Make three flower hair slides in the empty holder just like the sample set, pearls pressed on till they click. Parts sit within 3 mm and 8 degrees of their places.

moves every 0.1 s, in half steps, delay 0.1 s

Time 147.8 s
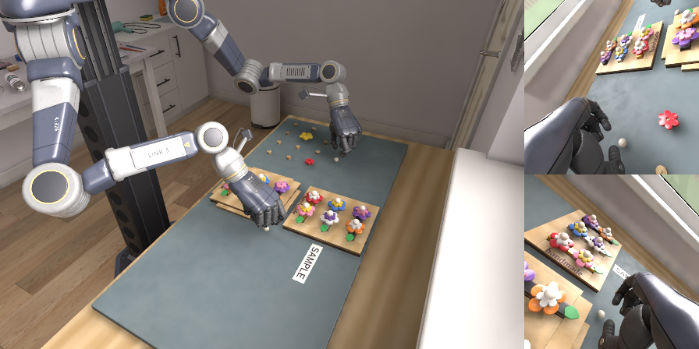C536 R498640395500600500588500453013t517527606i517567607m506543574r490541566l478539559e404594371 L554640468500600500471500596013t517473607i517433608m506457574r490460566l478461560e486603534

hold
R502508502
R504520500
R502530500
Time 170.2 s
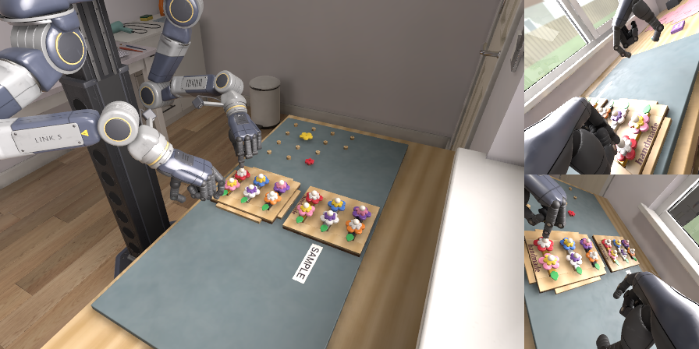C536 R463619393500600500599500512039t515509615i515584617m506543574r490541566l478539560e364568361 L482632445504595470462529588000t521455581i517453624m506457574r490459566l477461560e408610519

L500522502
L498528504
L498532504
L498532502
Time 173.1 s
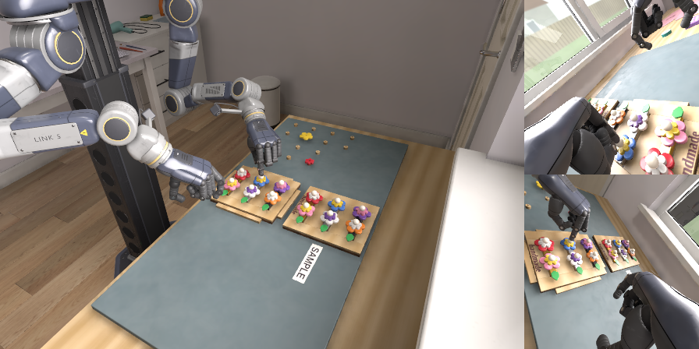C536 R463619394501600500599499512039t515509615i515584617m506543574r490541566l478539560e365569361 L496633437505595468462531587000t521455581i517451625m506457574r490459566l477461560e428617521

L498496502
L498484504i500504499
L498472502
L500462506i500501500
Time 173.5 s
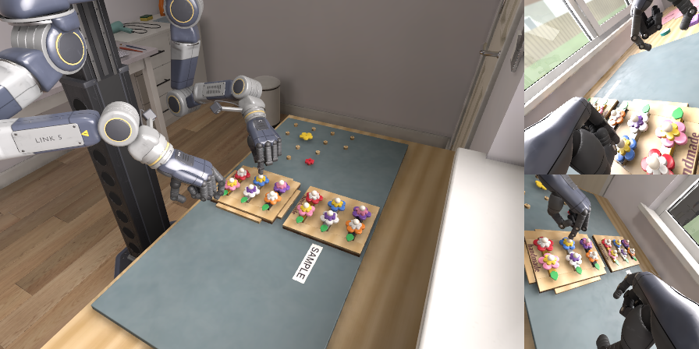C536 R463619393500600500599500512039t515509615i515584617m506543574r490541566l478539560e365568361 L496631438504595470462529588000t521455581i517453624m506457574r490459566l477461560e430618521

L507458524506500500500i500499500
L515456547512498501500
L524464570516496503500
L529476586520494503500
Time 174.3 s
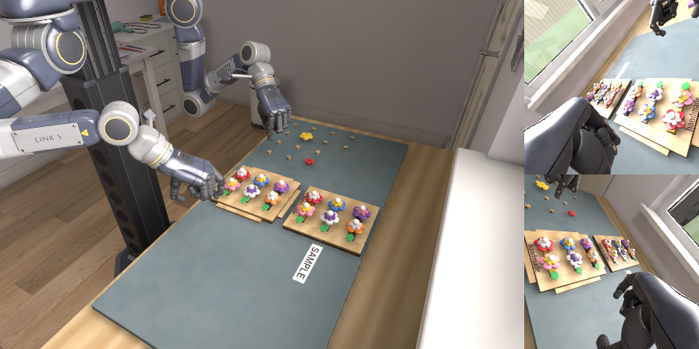C536 R463619393500600500599500512039t515509615i515584617m506543574r490541566l478539560e364568361 L505619464502600491457509590000t521456581i518454624m506457574r490459566l477461560e443619521

L517500549514498503500
L510500533508498502500
L505500518504498502500
L500500506502500500500
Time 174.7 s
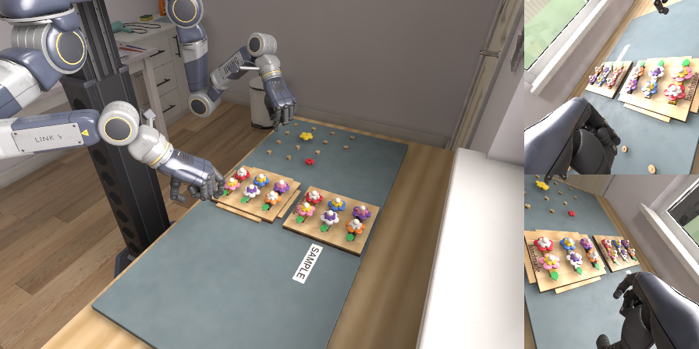C536 R463619393500600500599500512039t515509615i515584617m506543574r490541566l478539560e364568361 L508619474500600499455501589000t521456581i518454624m506457574r490459566l477461560e447618522

L498500502
hold
hold
Lt500500502i499495502m500500501
Lt499502518i498481505m500499512r500501505l500501501
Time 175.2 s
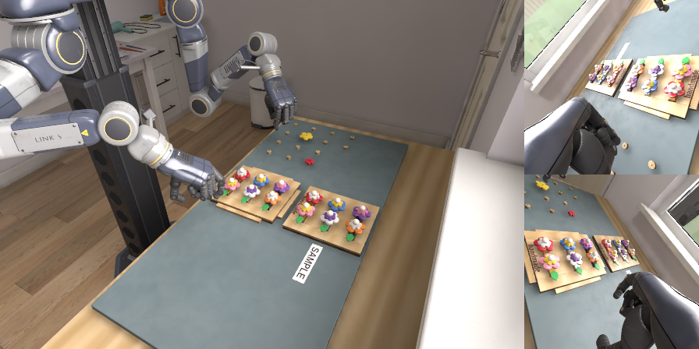C536 R463619393500600500599500512039t515509615i515584617m506543574r490541566l478539560e364568361 L508619474500600500455500589000t521456581i518454624m506457574r490459566l477461560e447618522

Lt497519538i497461505m499490532r499499525l501503515
Lt495542541i503450501m498462547r498473550l499490539
Lt496552525i502464498m498440538r497446550l495456546
Li502476495m499447518r498436529l494434527
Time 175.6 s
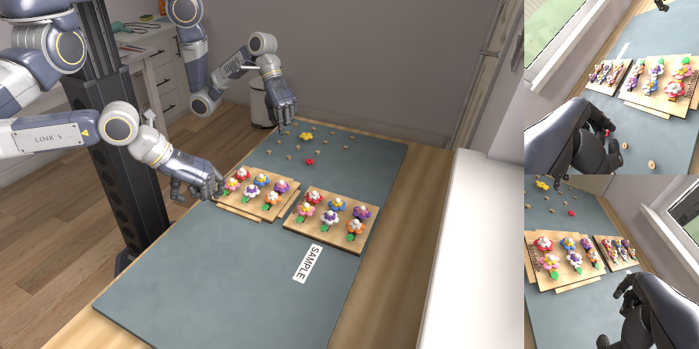C536 R463619393500600500599500512039t515509615i515584617m506543574r490541566l478539560e364568361 L508619474500600500455500589044t517482623i517410628m504437617r489450606l477461588e447618522

Lt499520497i503489497r500461507l496449506
Lm500490499r500481498l499473493
Lr500493499l500490495
Lr500495499l500496498
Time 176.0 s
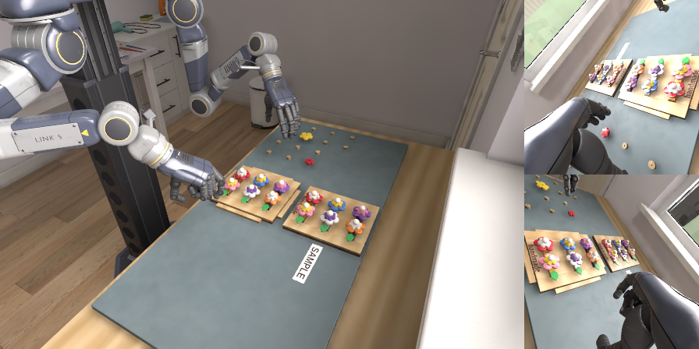C536 R463619393500600500599500512039t515509615i515584617m506543574r490541566l478539560e364568361 L508619474500600500455500589096t515511623i521394624m504394625r488396622l472400604e447618522

hold
Ll500499500
hold
hold
hold
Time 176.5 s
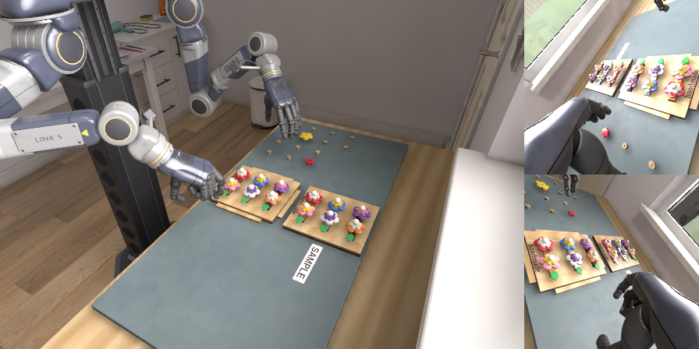C536 R463619393500600500599500512039t515509615i515584617m506543574r490541566l478539560e364568361 L508619474500600500455500589096t515512623i521394624m504394625r488393622l472396603e447618522

hold
hold
hold
hold
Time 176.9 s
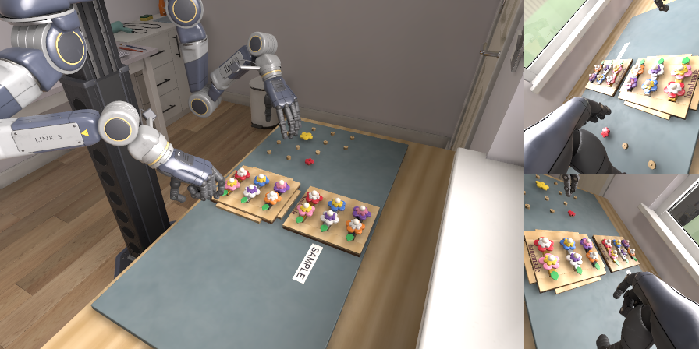C536 R463619393500600500599500512039t515509615i515584617m506543574r490541566l478539560e364568361 L508619474500600500455500589096t515512623i521394624m504394625r488393622l472397603e447618522

hold
hold
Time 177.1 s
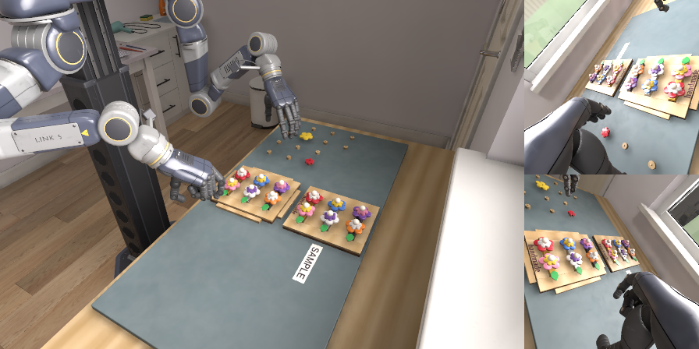C536 R463619393500600500599500512039t515509615i515584617m506543574r490541566l478539560e364568361 L508619474500600500455500589096t515512623i521394624m504394625r488393622l472397603e447618522

hold
hold
hold
hold
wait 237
done
